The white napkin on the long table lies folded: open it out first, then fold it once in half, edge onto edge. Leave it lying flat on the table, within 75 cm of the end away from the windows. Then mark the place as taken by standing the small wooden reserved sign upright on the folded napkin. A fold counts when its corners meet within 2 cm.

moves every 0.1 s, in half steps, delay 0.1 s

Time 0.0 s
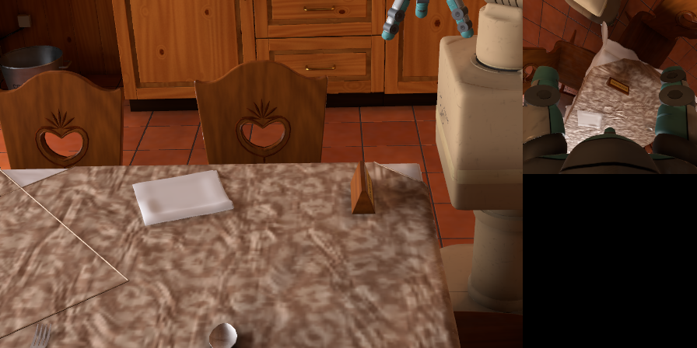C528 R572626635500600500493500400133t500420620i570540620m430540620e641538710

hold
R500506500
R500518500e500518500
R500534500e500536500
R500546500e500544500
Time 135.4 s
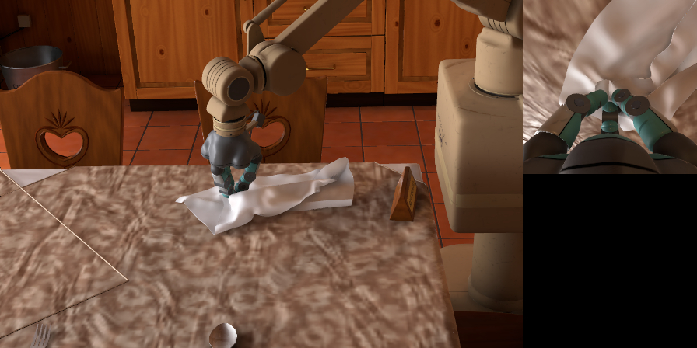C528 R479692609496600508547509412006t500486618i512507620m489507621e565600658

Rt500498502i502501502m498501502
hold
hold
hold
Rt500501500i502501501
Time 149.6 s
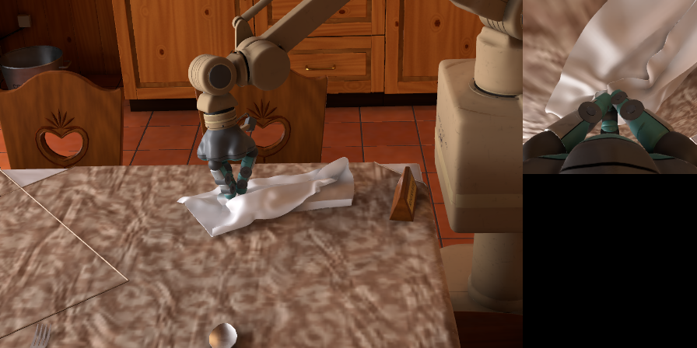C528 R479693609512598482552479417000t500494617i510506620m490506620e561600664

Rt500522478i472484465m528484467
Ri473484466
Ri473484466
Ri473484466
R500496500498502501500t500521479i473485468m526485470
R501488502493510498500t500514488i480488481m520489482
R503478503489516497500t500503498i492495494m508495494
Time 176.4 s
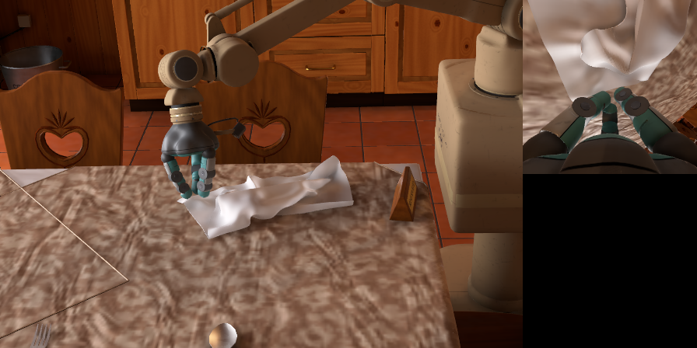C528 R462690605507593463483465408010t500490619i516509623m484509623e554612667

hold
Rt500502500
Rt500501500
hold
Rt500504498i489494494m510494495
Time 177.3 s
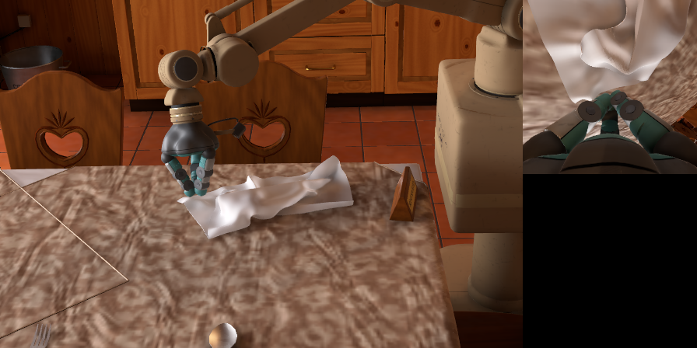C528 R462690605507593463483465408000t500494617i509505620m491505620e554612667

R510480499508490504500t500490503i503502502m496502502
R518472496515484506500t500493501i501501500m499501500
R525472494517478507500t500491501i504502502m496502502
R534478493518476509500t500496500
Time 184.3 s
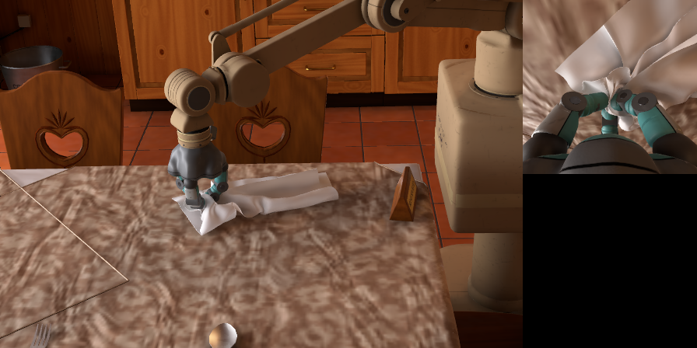C528 R464696603500600500573500431003t500487614i511506613m491505612e556622657

hold
R500504500
R500506500t500510492i487493487m512493488
R499504503t500506495i491495492m508495493
R497500505t500504497i494496495m505497496
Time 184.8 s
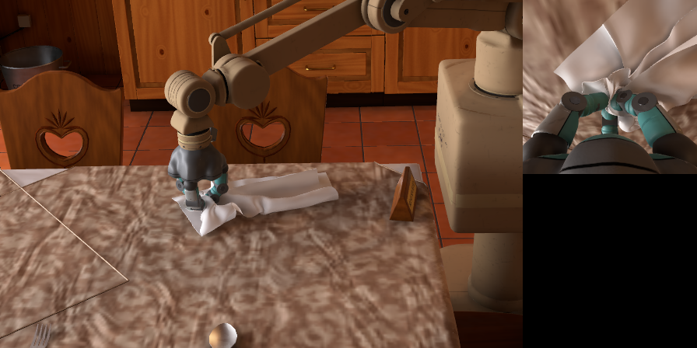C528 R464697602500600500573500431003t500487614i511506613m491505612e556623657

R497500505t500501499i497498498m502499499
R497500503t500495503i504502503m494503504
Rt500488505i512507506m487508507
R499500503t500490505i510506506m488507507
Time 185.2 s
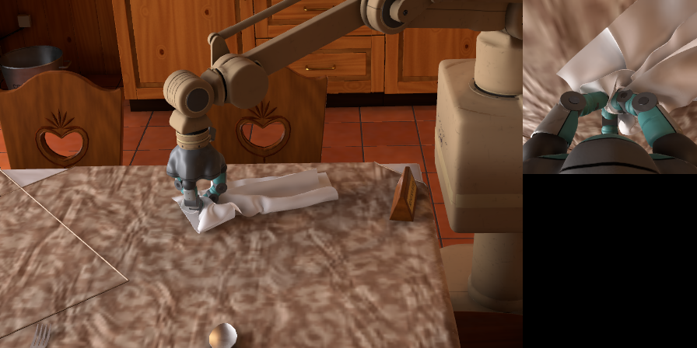C528 R463697603500600500573500431013t500482617i514508616m487508615e556623657

R499500503t500491503i510506504m489506504
R497498503t500497501i504502502m495503502
Rt500495500i505503501m495503501
R499500503t500499500i502501500m499501500
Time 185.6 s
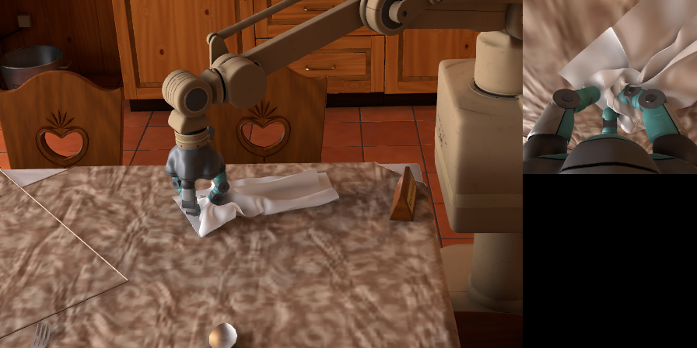C528 R463697604500600500573500431032t500474620i522513620m477513620e555624657

R499500503t500496500i504502500m496502500
Rt500494500i506504500m494503500
R499498503t500492500i507504500m493504500
hold
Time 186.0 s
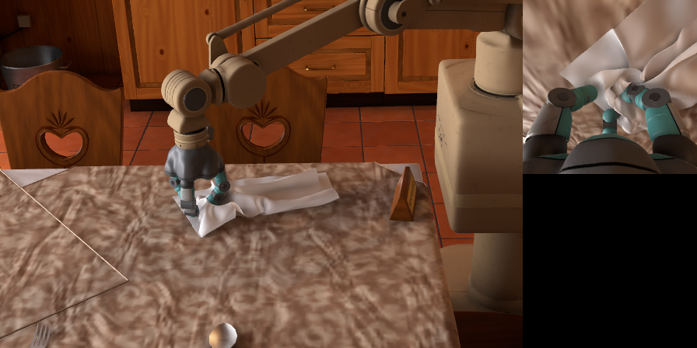C528 R462697604500600500573500431041t500469620i526515619m473515620e555624657

Rt500497500
hold
hold
hold
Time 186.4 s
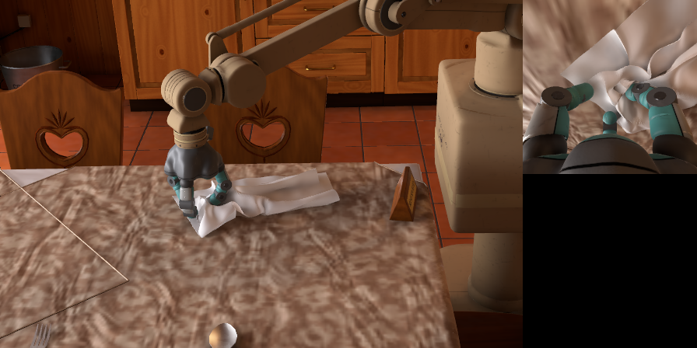C528 R462697604500600500573500431050t500465620i530518619m469518620e555624657

R502482499t500499500i501501500m499501500
R502462499499500503500t500498500i502501500
R507436496t500497500i503502500m498501500
R512416492499500503500i502501500m498501500
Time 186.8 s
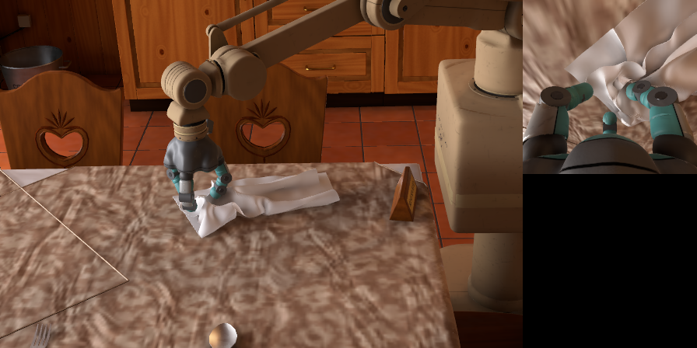C528 R462692604499600500573500431052t500463620i531518619m469518620e556621658

R517414488497500503500
R517426488497500503500
R512456492
hold
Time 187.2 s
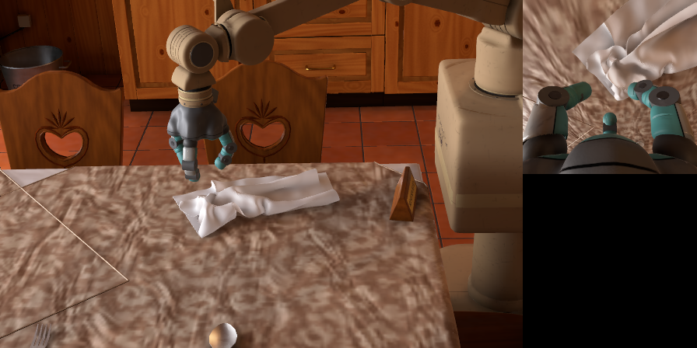C528 R466674602497600498573501431056t500461620i533519619m467519620e560609658

hold
hold
R508516478504496499500t500502500i499499500m502499500
R515536457506492498500t500506500i496498500m505497500
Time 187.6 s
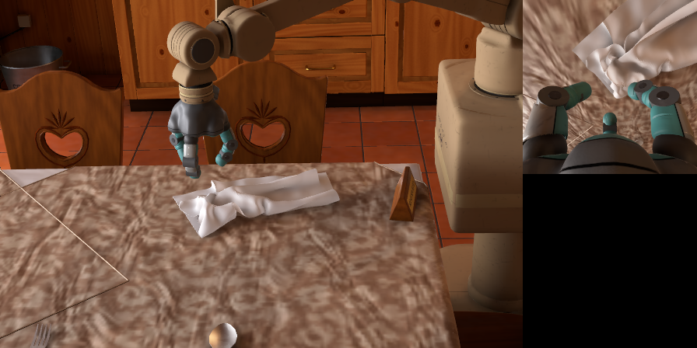C528 R466675601498600498573501431056t500461620i533519619m467519620e560609658

R516562453508492497500t500509500i493496500m508496500
R512576466509492495500t500507500i491495500m505497500
R506572481509492495500t500506500i496498500m505497500
R503556491505494496500t500505500i495497500m505497500
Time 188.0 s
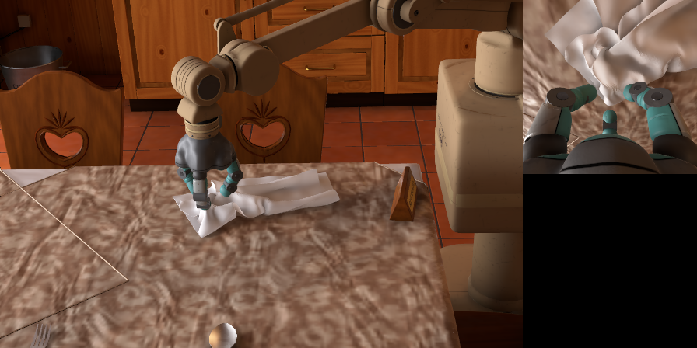C528 R469690592501600505578503437040t500470620i526515620m473515620e559627651

R502534499502496499500t500503498i497498498m504498498
R500522500t500507496i490494495m510494494
R500516500t500501500i499500500m501500500
R500514500t500501500i499500500m501499500
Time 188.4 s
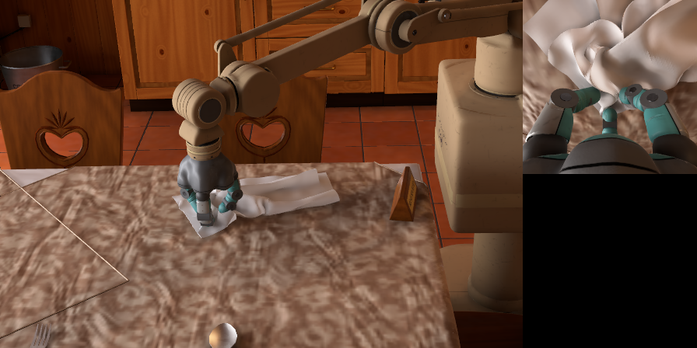C528 R469696592501600506579503438027t500476618i521512617m479512617e558631650

R501508504t500498501i503502501m498501501
R502502506t500497501i503502501m497502501
R503498508t500493501i506504501m493504501
R503498508498500501500t500496501i503502501m496502501
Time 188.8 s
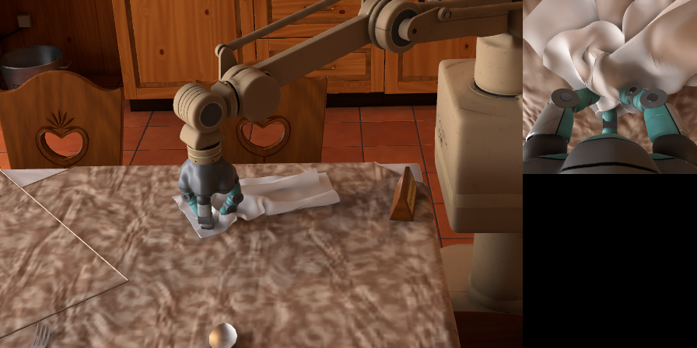C528 R469698593501600506579503438032t500473619i523513619m477513618e558631650

R500500506t500495500i505503501m493504501
R500500506t500498500i502501500m495503501
R502500506t500495500i505503500m493504501
R503500508497500499500t500498500i502501500m495503501
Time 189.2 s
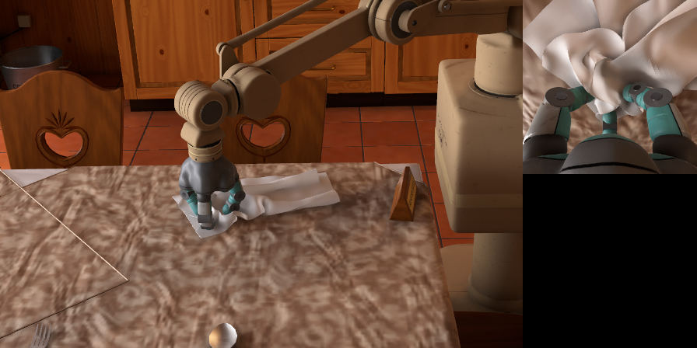C528 R470697594500600505579503438044t500468619i528516619m472516619e558626651

R502500506t500495500i505503500m493504501
R502500506t500498500i502501500
R502500506t500495500i505503500m492505501
R502500506t500498500i502501500m494504501
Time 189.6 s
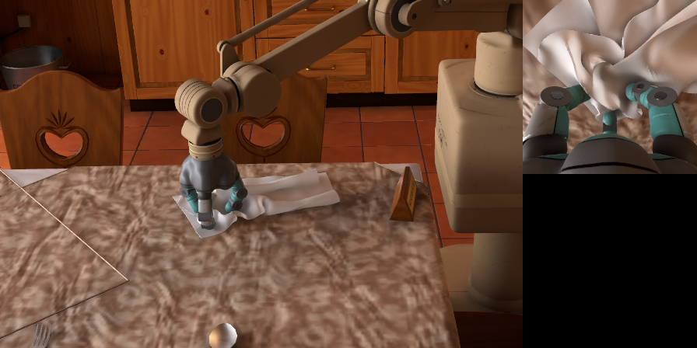C528 R470697596501600504579502438053t500464619i531518619m467519619e558623652

R502500506t500495500i505503500m492505500
R502500506t500498500i502501500m494504501
R502502506500500500500t500495500i505503500m491505500
R500502506t500497500i503501500m494504501
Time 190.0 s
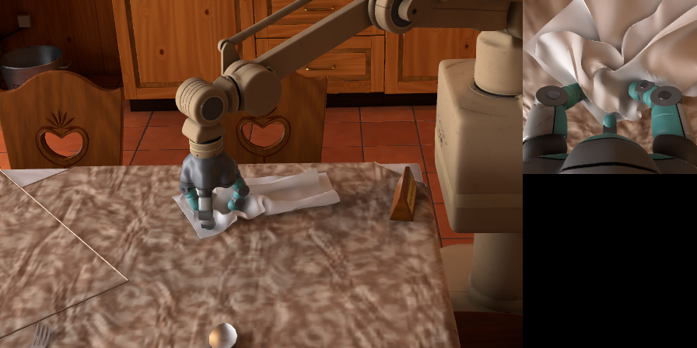C528 R470697597501600504579501438061t500460619i534520619m463522619e558622653

R500502506t500494500i505503500m491505500
R502500506500500500500t500497500i503501500m494504501
R502500506t500495500i505503500m491505501
R500502506t500493500i507504500m490506500
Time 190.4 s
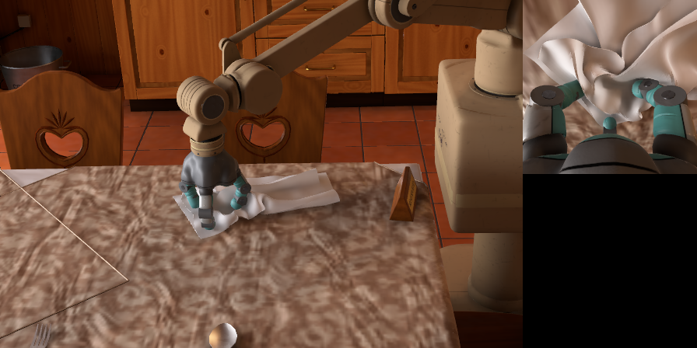C528 R470697598501600503579501438073t500454619i539523619m457525619e559619654

R500502506500500500500t500490500i509505500m487507499
R500502506m487507499
R501502504t500495500i505503500
hold
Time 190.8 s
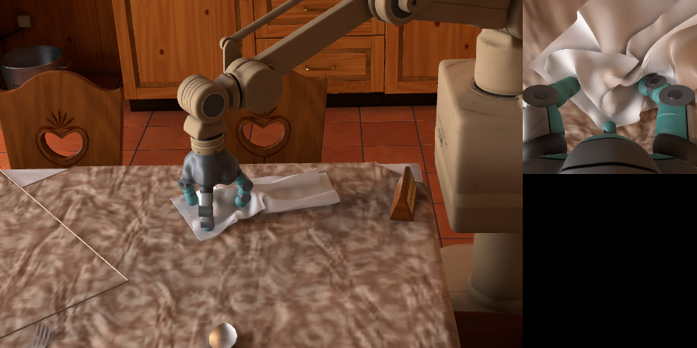C528 R470697599501600502579501438091t500446620i546527619m448530619e559618654

Rm496502500
Rm499501501
Rm501500501
R500502500501500502500m502499501
R501504497496500506500t500501500i499499500m500500501
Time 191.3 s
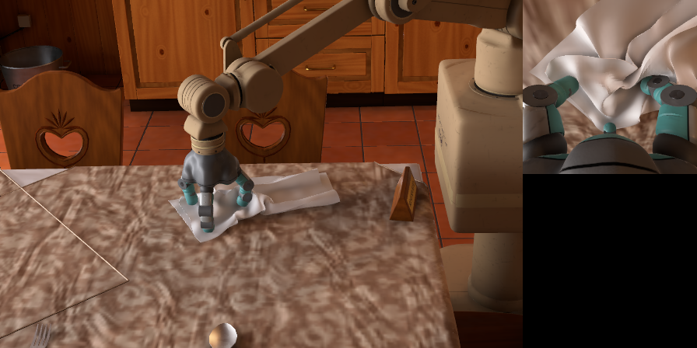C528 R470697599500600502579501438095t500444620i548528619m445532619e559617655

R498508494491500511500t500504500i495497500m505497501
R485508492492500515500t500507500i491495500m509495501
R470512487493500517500i491495500
R459516484492500520500t500496500i500500501m503498500
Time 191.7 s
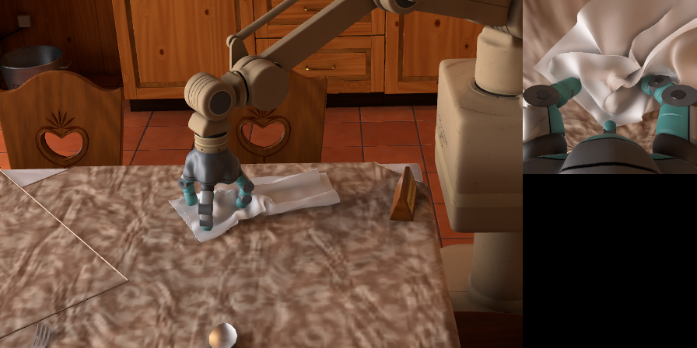C528 R469697598494600497579503438089t500449620i549528619m451529620e560614655

R455520486492500522500
R453524486491500524500i496498502
R451530487490500527500i489494503
R449532487489500529500i481489504
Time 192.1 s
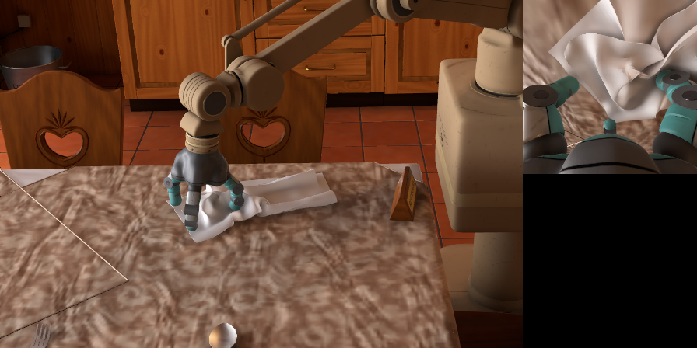C528 R462696595485599494578508438105t500444620i568539615m452528620e558619655

R445536487487500532500i473484506
R442538486487498536500i464479506
R442540484487498538500i456475506
R451544485i450471504
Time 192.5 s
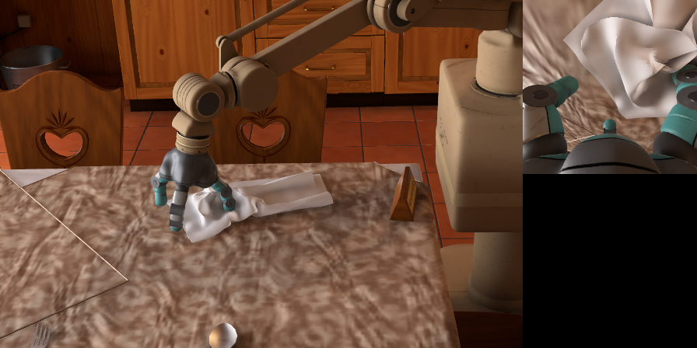C528 R456695594479597491577511437113t500444620i577544612m452528620e557623654

R462546487489498531500i445468501
Ri441466497
Ri440465495
hold
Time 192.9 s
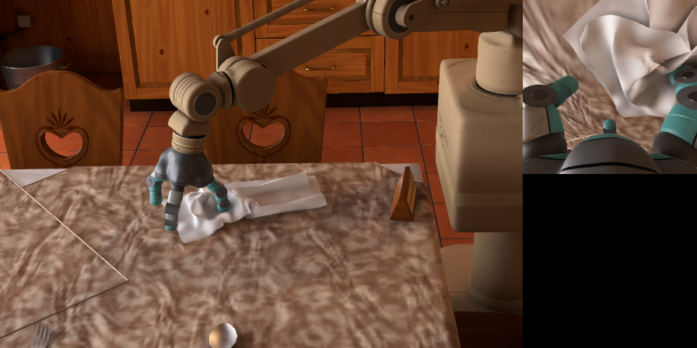C528 R455695594478597491577511437110t500444620i573542613m452528620e557626654

hold
hold
hold
Ri488493498
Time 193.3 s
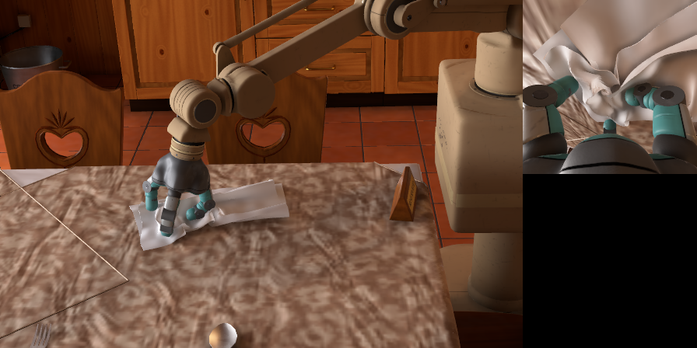C528 R452698593473596489576514437072t500444620i524514609m452528620e557625654

R490520495i501500505
Ri509505510
Ri517510513
Ri521512513
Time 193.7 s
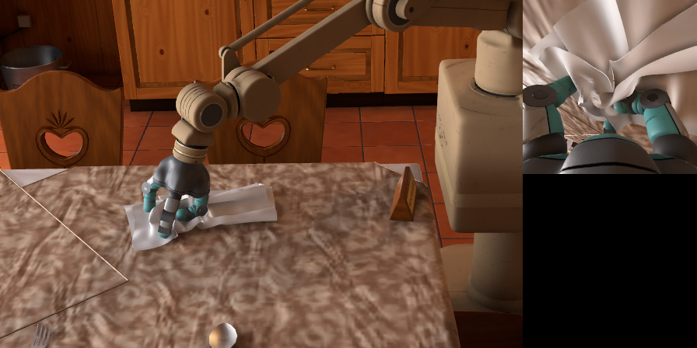C528 R451699593467594487576517437065t500444620i515509607m452528620e557621655

Ri527516513
Ri534520512
Ri541524510
Ri548527506
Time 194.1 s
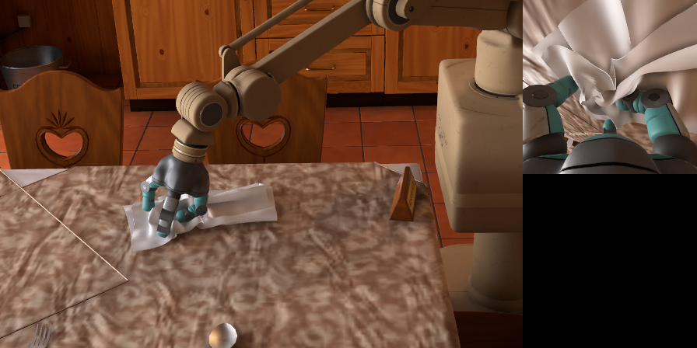C528 R451698592467593487576518437067t500444620i518510611m452528620e557621655

Ri552530502
Ri555532498
Ri557533493
Ri557533491
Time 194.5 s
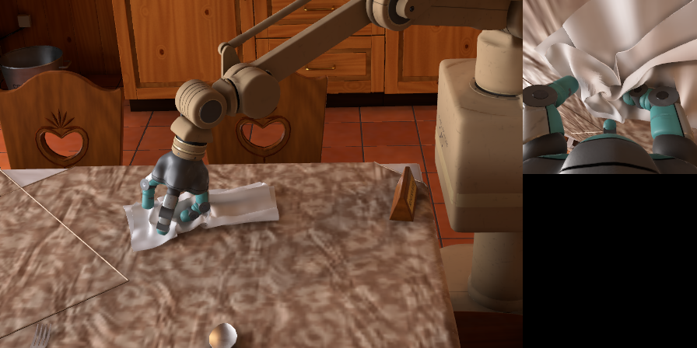C528 R451697592467594487576517437075t500444620i529516614m452528620e557622655

Ri555532490
hold
R497536497
hold
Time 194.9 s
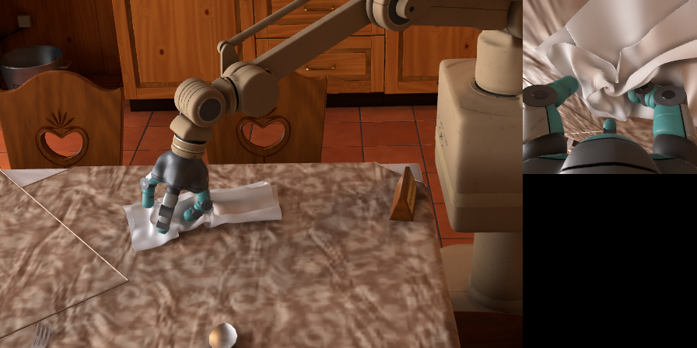C528 R451696593468594487576517437079t500444620i533519615m452528620e557622655

R497526497
R497508497
R497492497
R499478496
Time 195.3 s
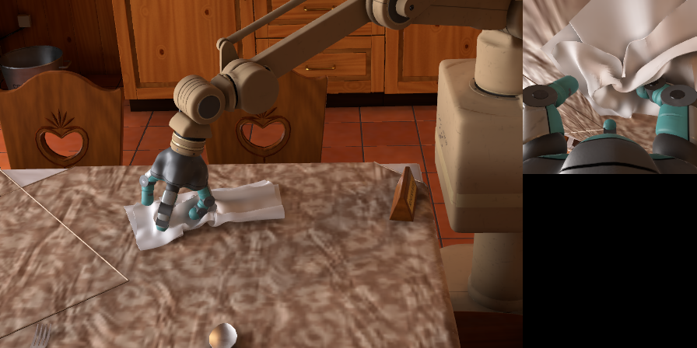C528 R451694592468594487576517437089t500444620i547527616m452528620e558621655

R501466497t500504500i503502503m503498500
R506446498t500505500i482490505m504498499
R511430501t500505500i479488506m504498500
R513428500t500505500i485491503m504498500
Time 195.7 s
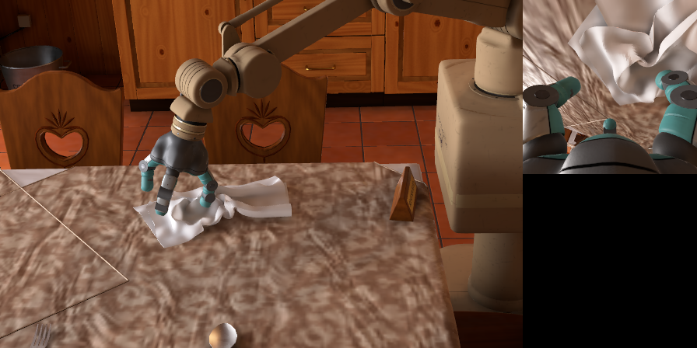C528 R451685592466593486575518437095t500448620i559534618m455526620e560614656

R510446499t500505500i489493501m504498500
R504474501t500505500i489494500m504497500
Ri490494500m504498500
Rt500506499m508495499
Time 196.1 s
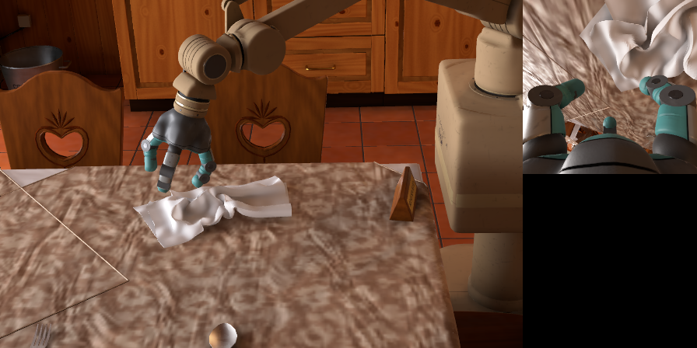C528 R453676592465593486575519437076t500453620i544525619m459524620e562607657

Rt500501500i499500500m501499500
R508500499501496497500t500499500i499499500m499501500
R519502500502488493500
R530502501503480489500t500497500i501500500m497502500
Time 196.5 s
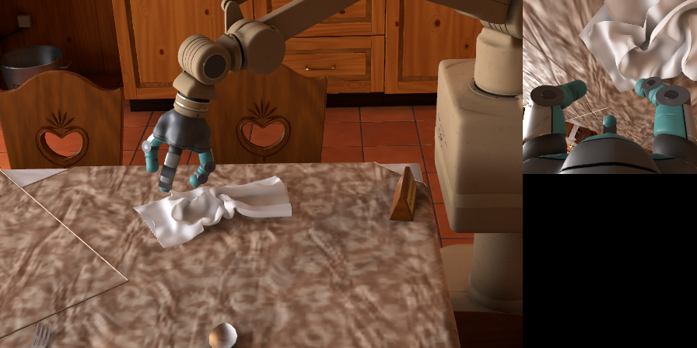C528 R454676592467593486577518439071t500455619i541524620m461522620e562607657

R537502502504476486500t500497500
R540504501505474484500t500496500i502501500m497502500
R543504502505472484500
R543504502505472484500t500497500i502501500m497502500
